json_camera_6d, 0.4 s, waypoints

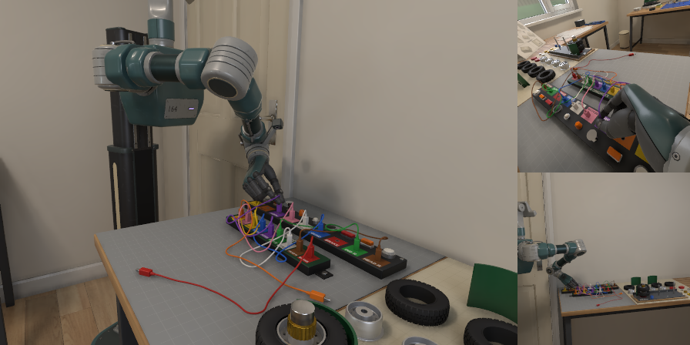R 49 67 814, 57 77 -27, -60 18 -78, 0, tips 15 39 124, 16 53 126, 7 44 70, -10 41 62, -21 39 56. Base. Camera 293, 3 -98 -21
{"arm": {"position": [0.049, 0.067, 0.814], "rotation": [0.556, -0.608, -0.566, -0.601, 0.176, -0.780], "gripper": 0.000, "thumb": [0.015, 0.039, 0.124], "index": [0.016, 0.053, 0.126], "middle": [0.007, 0.044, 0.070], "ring": [-0.010, 0.041, 0.062], "little": [-0.021, 0.039, 0.056]}, "base": [0.000, 0.000, 0.000]}

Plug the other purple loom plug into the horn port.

{"arm": {"position": [0.047, 0.077, 0.818], "rotation": [0.558, -0.606, -0.567, -0.601, 0.176, -0.780], "gripper": 0.000, "thumb": [0.016, 0.050, 0.121], "index": [0.019, 0.042, 0.122], "middle": [0.007, 0.044, 0.066], "ring": [-0.010, 0.041, 0.058], "little": [-0.021, 0.040, 0.053]}, "base": [0.000, 0.000, 0.000]}
